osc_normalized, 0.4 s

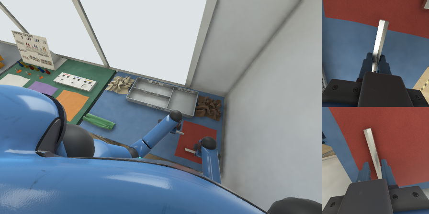R 314 -166 45, 0 0 -100, 100 -8 0, 28. L 407 28 62, 0 0 -100, -100 2 0, 17. Base. Camera 95 20 896, 49 15 -86, 29 -96 0

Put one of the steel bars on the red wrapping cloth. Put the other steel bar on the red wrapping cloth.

[-0.091, -0.157, 0.058, 0.003, -0.003, -0.391, 0.33, -0.087, -0.282, -0.022, 0.000, 0.000, 0.000, 0.99, 0.000, 0.000, 0.000]
